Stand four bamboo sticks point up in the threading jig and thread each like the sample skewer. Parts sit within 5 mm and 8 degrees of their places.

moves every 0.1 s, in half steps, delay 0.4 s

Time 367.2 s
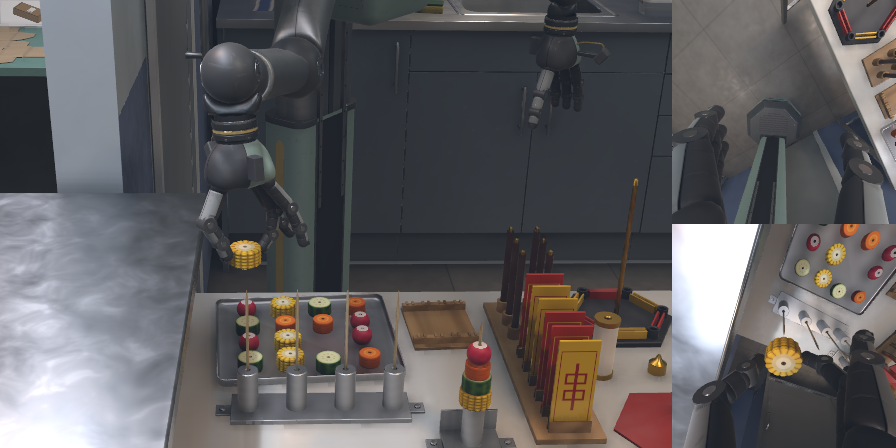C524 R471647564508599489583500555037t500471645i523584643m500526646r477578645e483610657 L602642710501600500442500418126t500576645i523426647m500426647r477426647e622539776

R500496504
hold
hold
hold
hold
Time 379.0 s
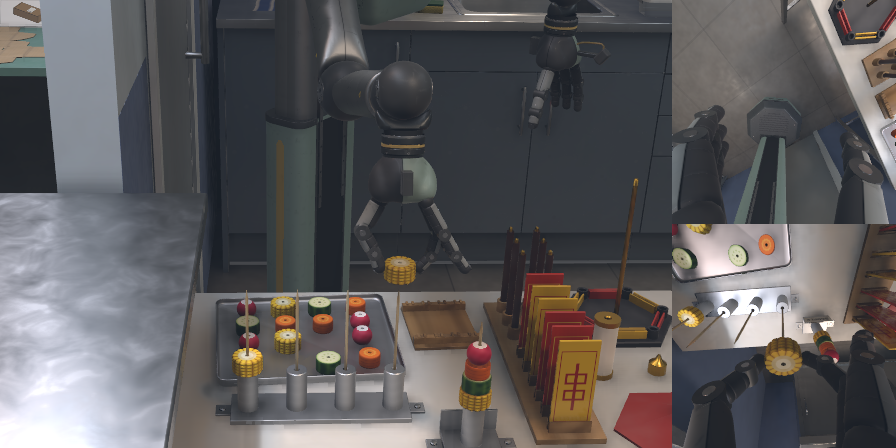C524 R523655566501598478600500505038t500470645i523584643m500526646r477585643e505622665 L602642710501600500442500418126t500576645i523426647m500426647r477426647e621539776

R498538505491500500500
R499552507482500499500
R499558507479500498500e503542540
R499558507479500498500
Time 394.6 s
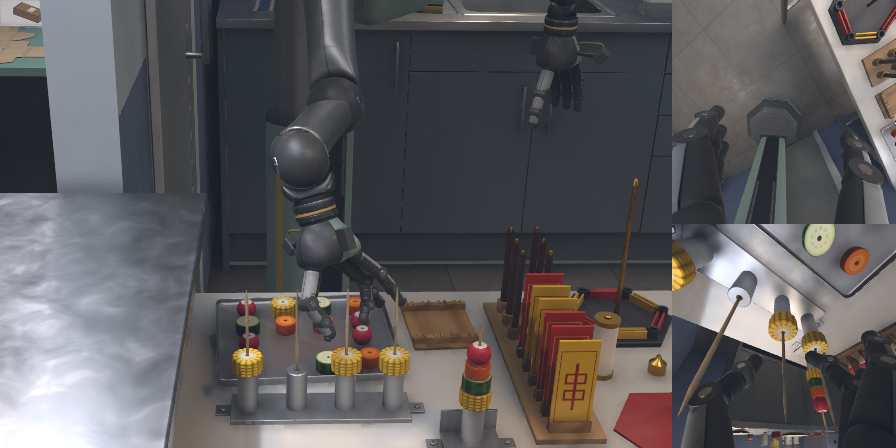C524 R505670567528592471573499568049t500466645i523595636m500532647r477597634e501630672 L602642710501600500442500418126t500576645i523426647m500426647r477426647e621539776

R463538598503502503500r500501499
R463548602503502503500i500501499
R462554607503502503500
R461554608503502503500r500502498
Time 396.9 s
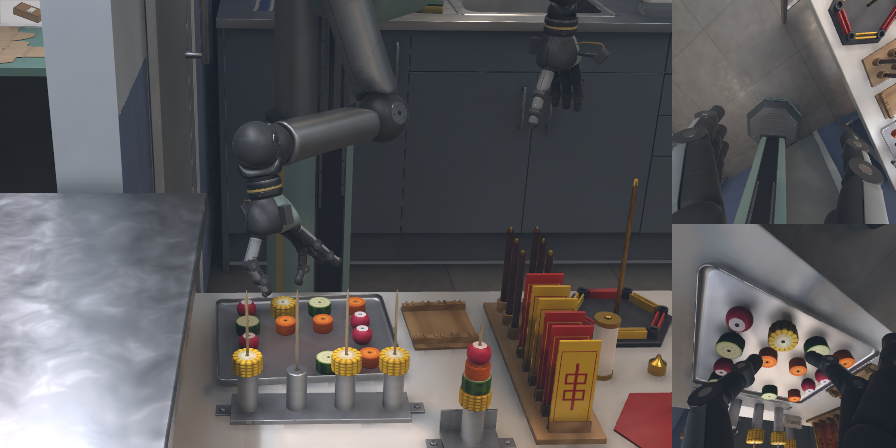C524 R480697635520595476578499563049t500466645i523602629m500532647r477601631e523649717 L602642710501600500442500418126t500576645i523426647m500426647r477426647e621539776

R499528503t500505500m500495500
R499520503
R501510502m500495500r500502498
R499504503t500505500m500495500
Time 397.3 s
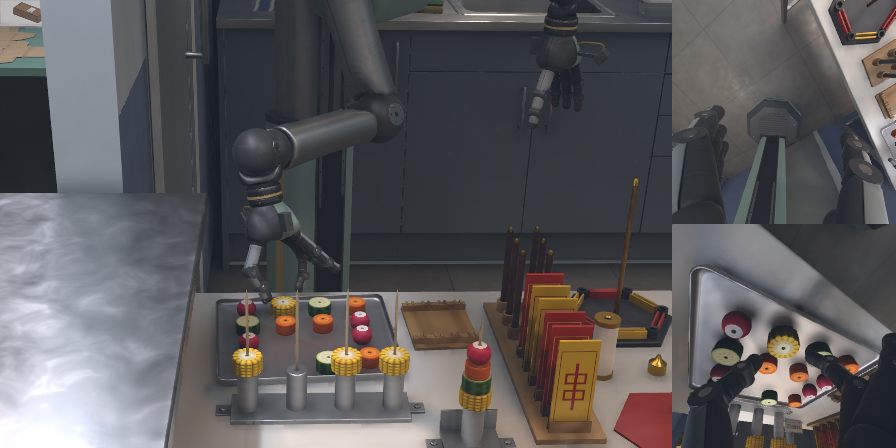C524 R480703635519595477578499563049t500466645i523602629m500532647r477601631e520651720 L602642710501600500442500418126t500576645i523426647m500426647r477426647e621539776

Rt500501500m500498500
Rt500504499i500498502m500493498r500501499
R501498502t500507498i500494505m500488496r500497502
Rt500508498i500494505m500487496r500494505
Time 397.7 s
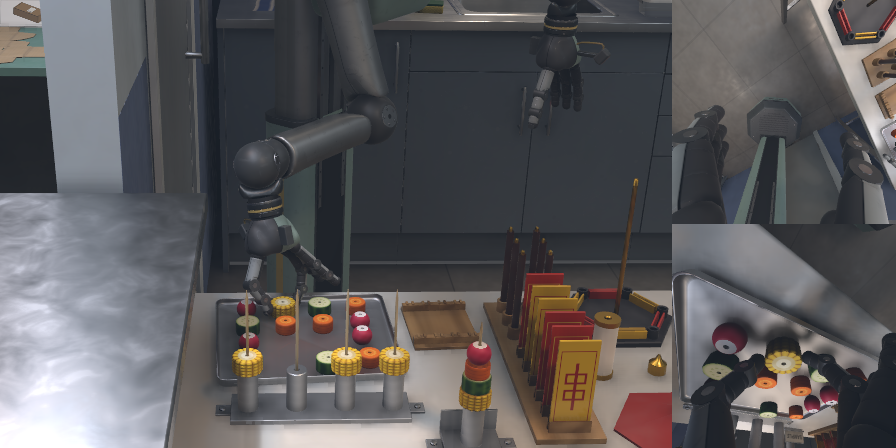C524 R480706635519595477578500563040t500470645i523602629m500528647r477600631e518651721 L602642710501600500442500418126t500576645i523426647m500426647r477426647e621539776

Rt500509498i500494505m500487497r500494505
Ri500494505r500495503
Ri500493505r500496503
R499496503499500498500i500493505r500497502
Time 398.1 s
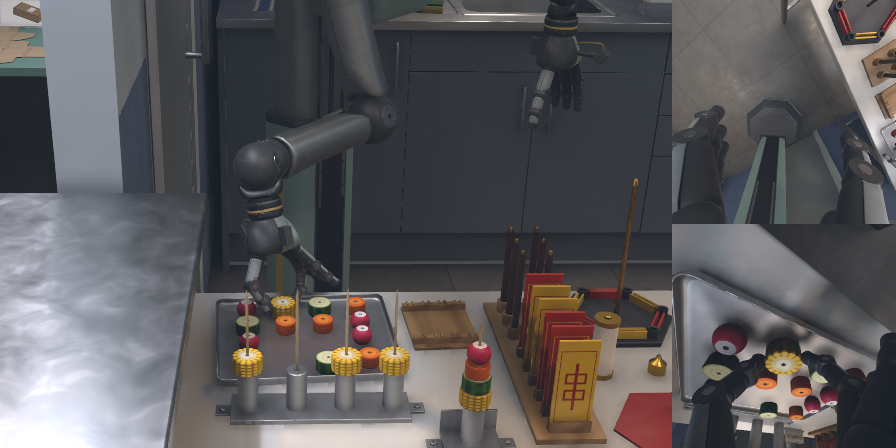C524 R480706635519595477578500563038t500471645i523599632m500526646r477597634e518651721 L602642710501600500442500418126t500576645i523426647m500426647r477426647e621539776

R501490502i500493504r500495503
R500480500i500494504r500498501
R500464491i500495503r500498501
R502448475500498500500i500495503r500497502
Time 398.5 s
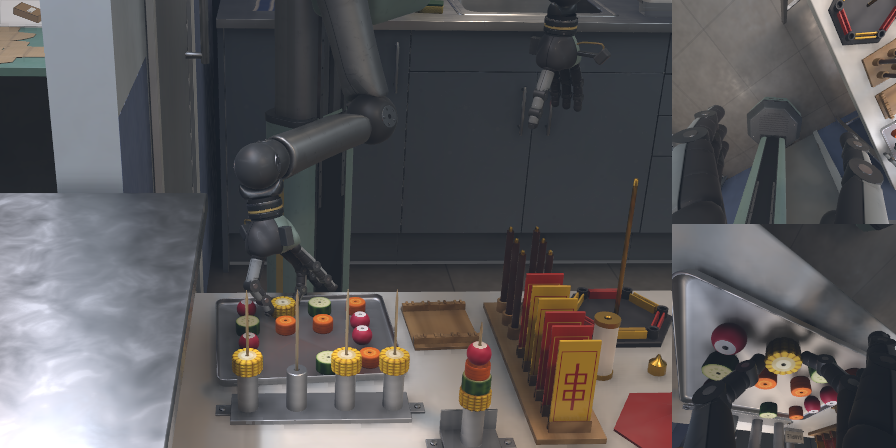C524 R480706635520595477578499563038t500471645i523592638m500526646r477591639e519651720 L602642710501600500442500418126t500576645i523426647m500426647r477426647e621539776

R505436456i500498501r500496502
R506428436500498500500
R510426419500496500500i500499500
R509426408r500498501
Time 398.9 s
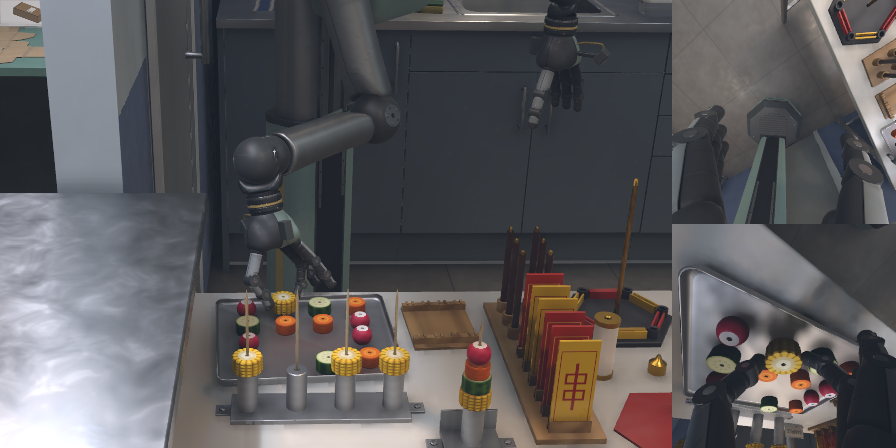C524 R481700633520595476578499563038t500471645i523585642m500526646r477587641e520650716 L602642710501600500442500418126t500576645i523426647m500426647r477426647e621539776

R511428403500496500500i500498501r500497501
R512426400i500497501
R512426400497498499500
R511428403497496499500i500497501r500497501
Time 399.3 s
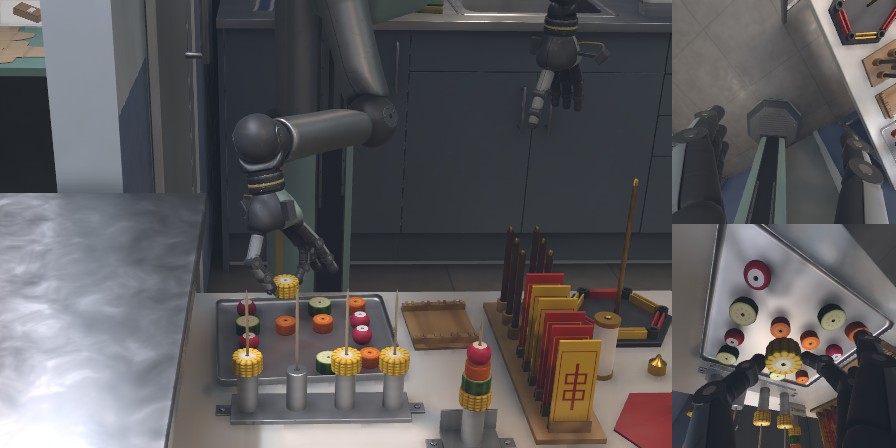C524 R483684615521595477576499565038t500471645i523582643m500526646r477583643e515647702 L602642710501600500442500418126t500576645i523426647m500426647r477426647e621539776

R512428405
R512428405497498499500
R510432410497498499500
R507438418500498500500
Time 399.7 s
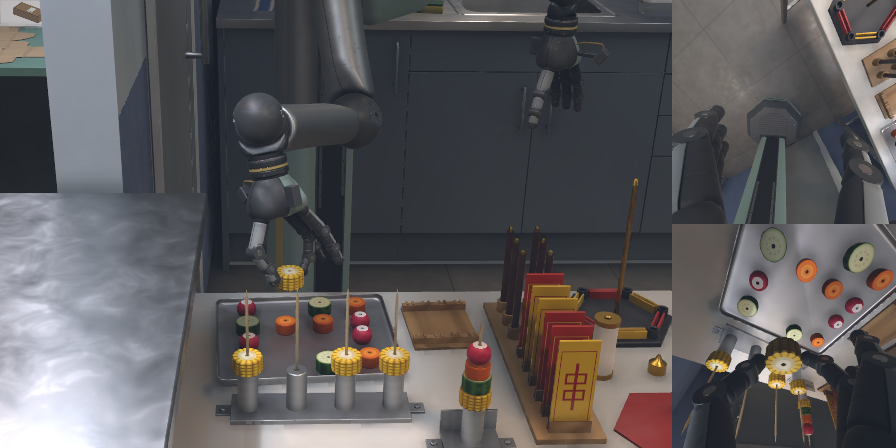C524 R485668592521595478574499567038t500471645i523579645m500526646r477579644e506639683 L602642710501600500442500418126t500576645i523426647m500426647r477426647e621539776

R506450436498498501500
R505462456497498499500
R505476476
R502488490
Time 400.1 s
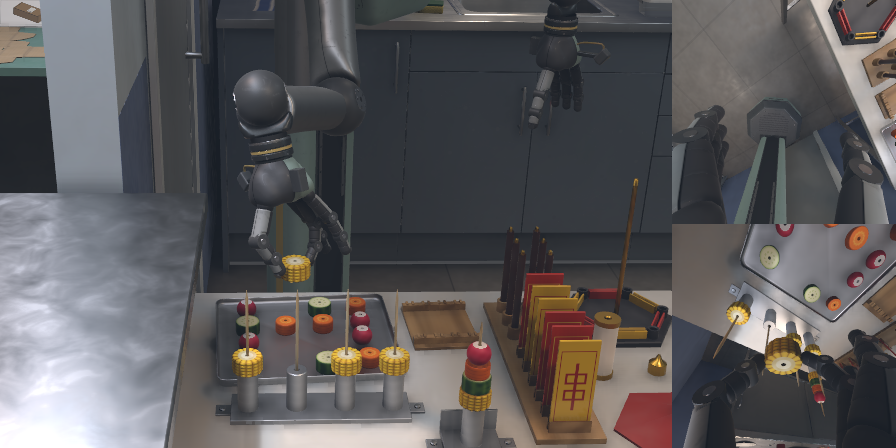C524 R488655572522595479573499568038t500471645i523578645m500526646r477578645e498625667 L602642710501600500442500418126t500576645i523426647m500426647r477426647e621539776

hold
hold
R500496504
hold
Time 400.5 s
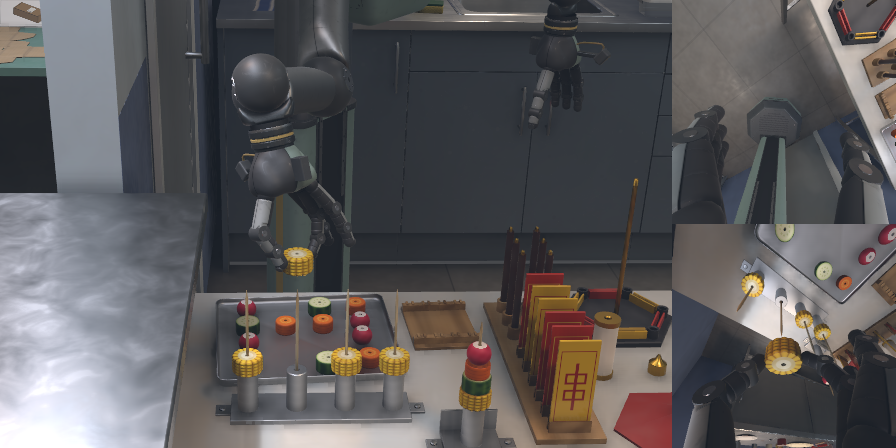C524 R488650565522595478572499569038t500471645i523578645m500526646r477578645e495618661 L602642710501600500442500418126t500576645i523426647m500426647r477426647e622539776

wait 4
R499508503
R499522503501500502500
R499528503
R499526503
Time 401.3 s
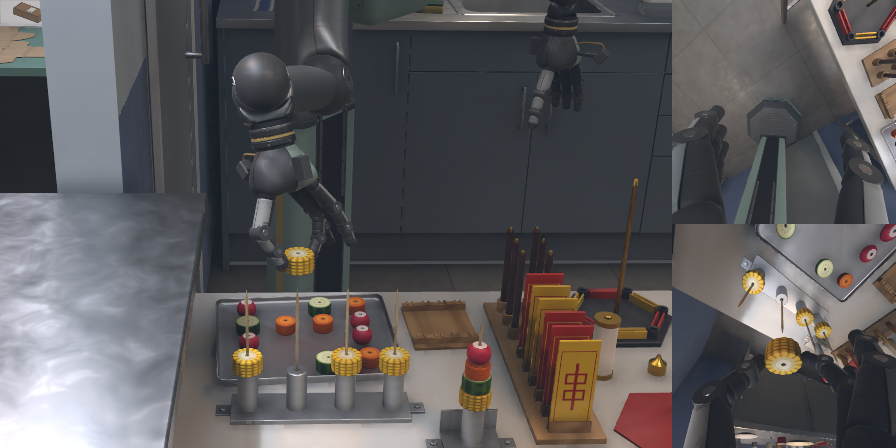C524 R488649565522595478572499569038t500471645i523578645m500526646r477578645e495618661 L602642710501600500442500418126t500576645i523426647m500426647r477426647e622539776

R500522504
R500520504
R500522504
R499526503
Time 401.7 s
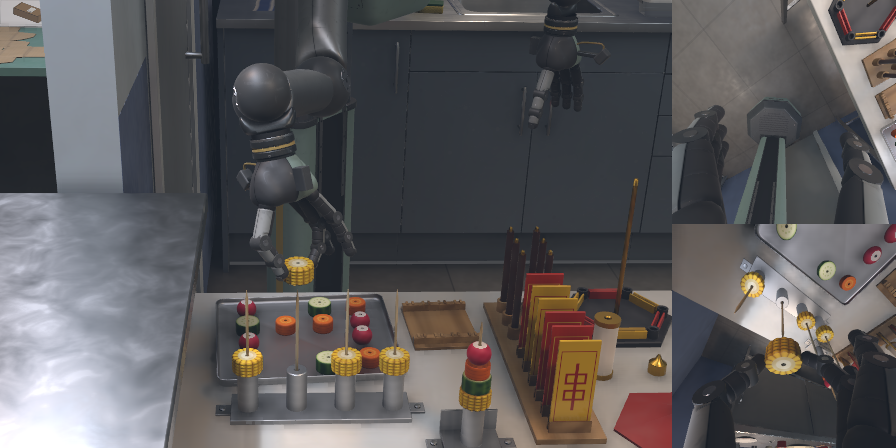C524 R488655565521595479572499569038t500471645i523578645m500526646r477578645e494619662 L602642710501600500442500418126t500576645i523426647m500426647r477426647e622539776

R500538504497500497500
R498552505493500494500
R498558505493500494500
R498556505493500494500
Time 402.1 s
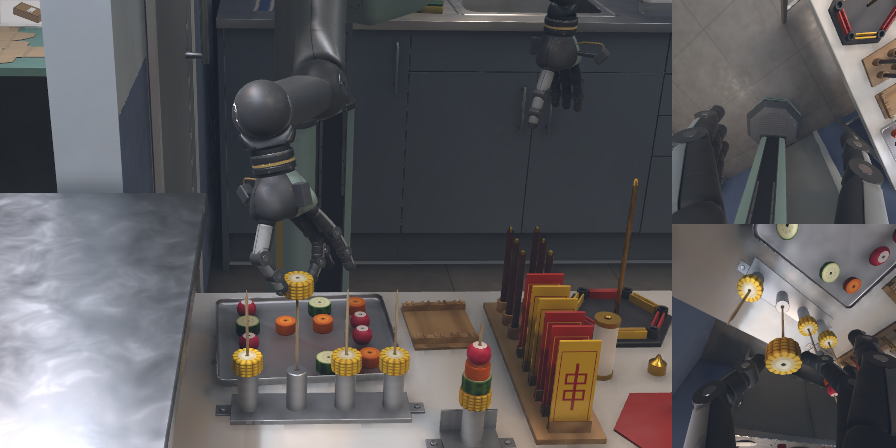C524 R488661565521595478572499569038t500471645i523578645m500526646r477578645e493621664 L602642710501600500442500418126t500576645i523426647m500426647r477426647e622539776

R498556505493500494500
R500558504493500494500
R500558504494500496500
R500552504497500497500e494504505
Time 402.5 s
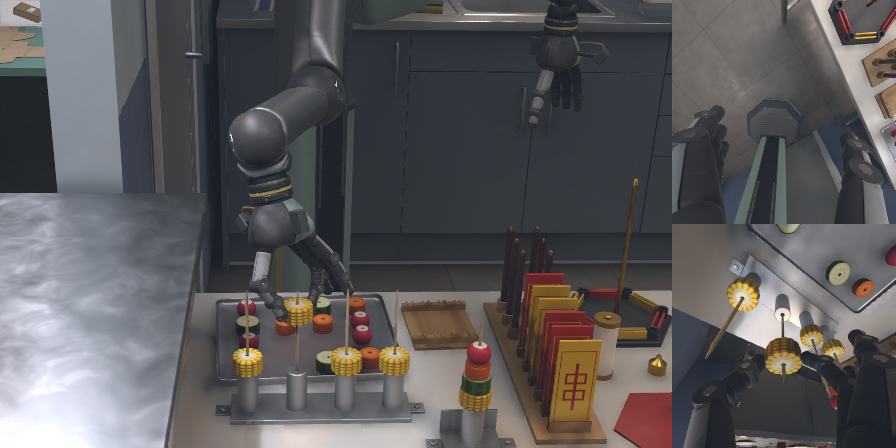C524 R488674565525593474572500569038t500471645i523578645m500526646r477578645e491625667 L602642710501600500442500418126t500576645i523426647m500426647r477426647e622539776

R500536504
R499518503
R499504503
hold
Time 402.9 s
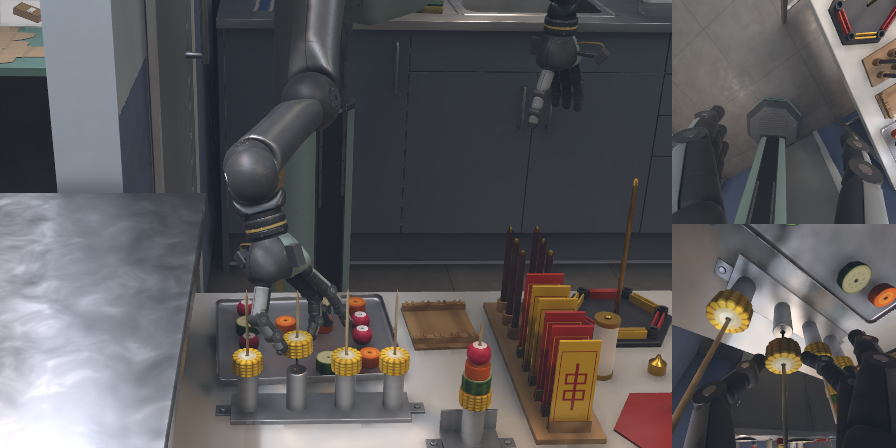C524 R488687565528591471572500569038t500471645i523578645m500526646r477578645e489628670 L602642710501600500442500418126t500576645i523426647m500426647r477426647e622539776

R500498504
hold
hold
Rt500505499m500493499
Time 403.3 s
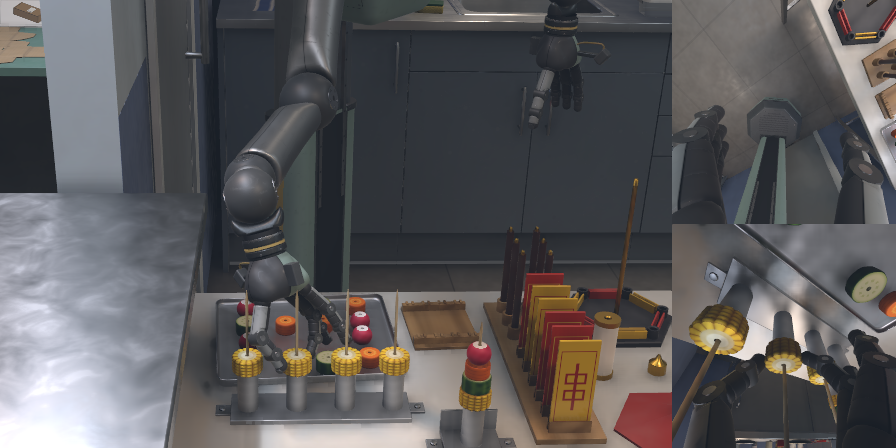C524 R488689565528591471572500569038t500471645i523578645m500526646r477578645e489628670 L602642710501600500442500418126t500576645i523426647m500426647r477426647e622539776

Rt500501500m500499500
Rt500499500m500501500
hold
R502496504t500499500
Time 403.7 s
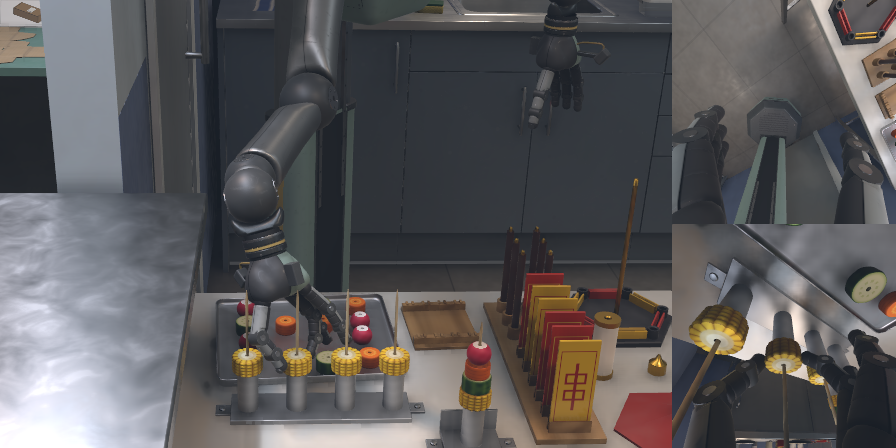C524 R488690565528591471572500569038t500471645i523578645m500527646r477578645e489628670 L602642710501600500442500418126t500576645i523426647m500426647r477426647e621539776

R502492504497500499500t500499500m500501500
R502478504t500496500m500503500
R499460503t500496500m500504500
R499434503t500497500i500508496r500508496
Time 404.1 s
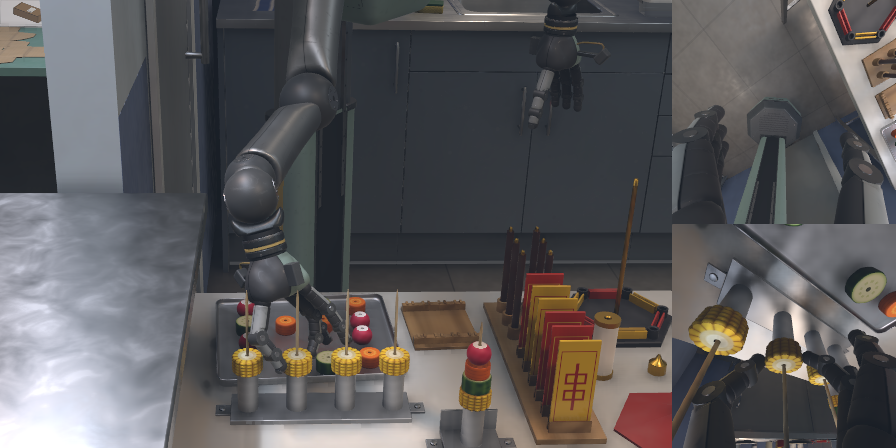C524 R488690565528591471573500569041t500469645i523578645m500528647r477578645e489628670 L602642710501600500442500418126t500576645i523426647m500426647r477426647e621539776

R500416504t500499500i500516491r500514492
R500404504i500516490r500514492
R500404504502500499500t500502500i500517488m500499500r500519487
R497416508504504500500t500503500i500510492m500495500r500513491
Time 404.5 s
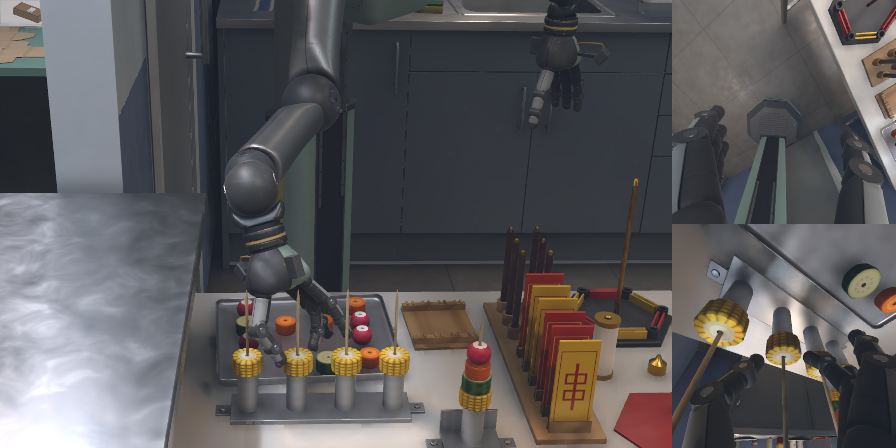C524 R488682565529591470572500569048t500466645i523580644m500532647r477579644e491628670 L602642710501600500442500418126t500576645i523426647m500426647r477426647e622539776

R490438513504508500500t500501500i500507494m500499500r500509493
R483480525509518500500t500503500i500502498m500496500r500502498
R476522539514528502500t500500501i500502499m500501500r500501499
R469558549518534505500t500499500
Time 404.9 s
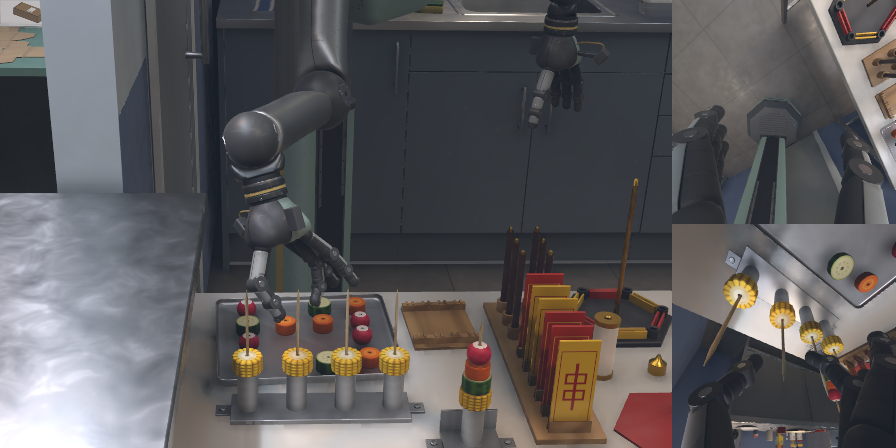C524 R488662566528591470573499568046t500467645i523600632m500531647r477600632e496625667 L602642710501600500442500418126t500576645i523426647m500426647r477426647e621539776

R463580554519540507500t500499500
R461592559517544508500
R461594559517544508500
R464590556515542509500
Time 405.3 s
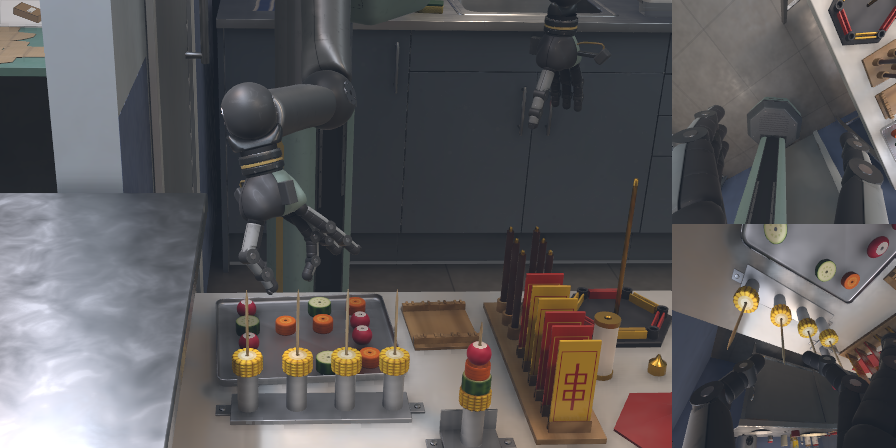C524 R484663571523594474583496556043t500468645i523603629m500529647r477602629e495630671 L602642710501600500442500418126t500576645i523426647m500426647r477426647e621539776

R467578550513538510500
R475560537508528507500
R484540527504520505500
R490520517
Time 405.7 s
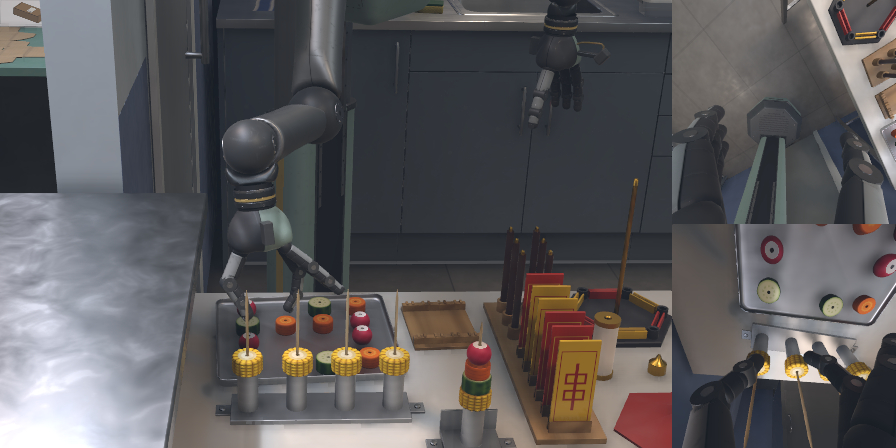C524 R474686585508598482598496522045t500468645i523603629m500530647r477603629e489640683 L602642710501600500442500418126t500576645i523426647m500426647r477426647e621539776

R497506508501504502500
hold
hold
hold
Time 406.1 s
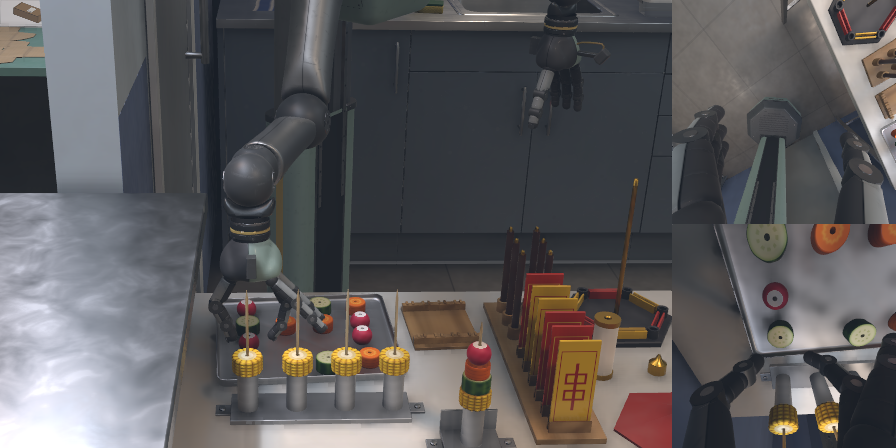C524 R470696591502599486600499506045t500468645i523603629m500530647r477603629e486643688 L602642710501600500442500418126t500576645i523426647m500426647r477426647e621539776

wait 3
R499508503
R499520503
R499530503
R498530501t500502500m500498500
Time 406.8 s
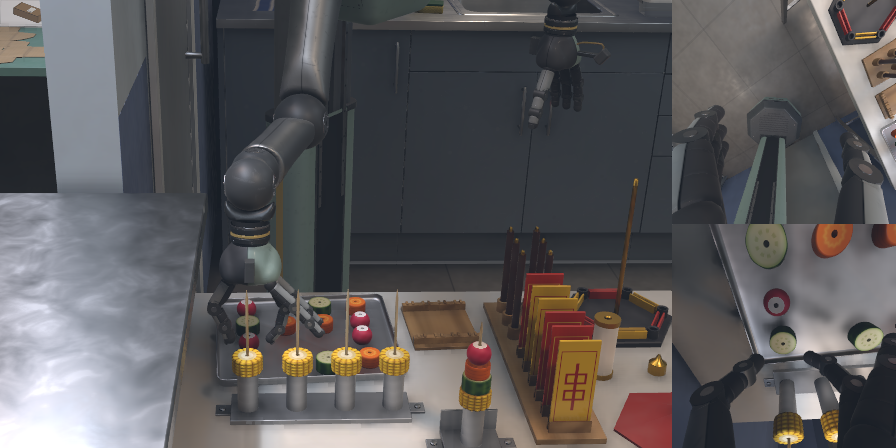C524 R470697591501599486600500505045t500468645i523603629m500530647r477603629e485643688 L602642710501600500442500418126t500576645i523426647m500426647r477426647e621539776

R499526503t500505500m500495500
R499520503t500505500
R499510503t500505500m500495500
R499502503t500505500m500499500
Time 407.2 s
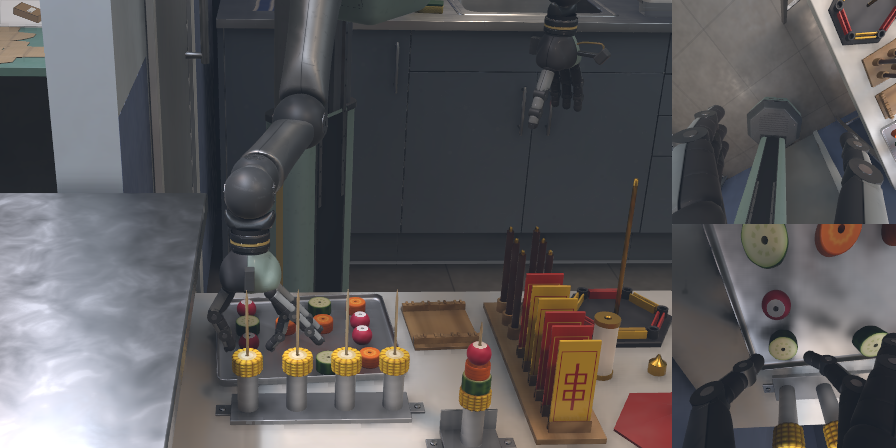C524 R470702591501599487600500505045t500468645i523603629m500530647r477603629e485643688 L602642710501600500442500418126t500576645i523426647m500426647r477426647e621539776

Rt500503499m500495499r500499501
Rt500505498i500497502m500490497r500496504
Rt500507498i500494505m500485496r500494505
Ri500494505r500494505
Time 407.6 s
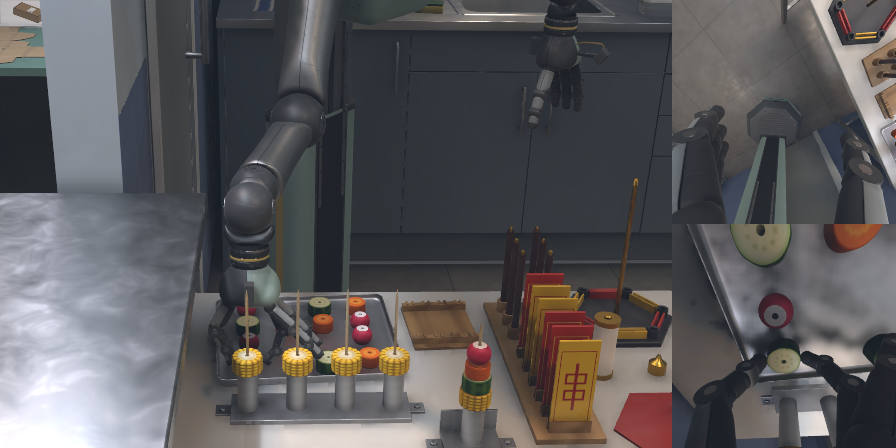C524 R470706591501599486600500505037t500472645i523603629m500527647r477603629e484643688 L602642710501600500442500418126t500576645i523426647m500426647r477426647e621539776

Rt500508498i500494505r500494505
Rt500509498i500494505r500494505
R502494504502500499500i500493505r500493505
R502482504502498499500i500493505
